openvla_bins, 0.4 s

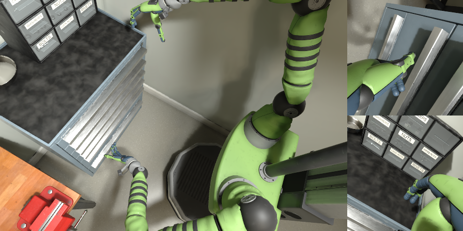R -104 -348 838, -17 40 90, -87 -49 5, 118, tips 15 -28 141, 23 110 144, 6 110 144. L -332 143 1134, -45 -88 14, 46 -37 -81, 0, tips 73 -112 91, 23 -80 122, 5 -84 129. Camera 1384, 17 -40 -90

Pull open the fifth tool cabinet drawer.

128 128 128 128 128 128 255 128 128 128 128 128 128 128 128 128 112 130 164 163 140 95 0 128 128 128 128 128 128 128 128 128
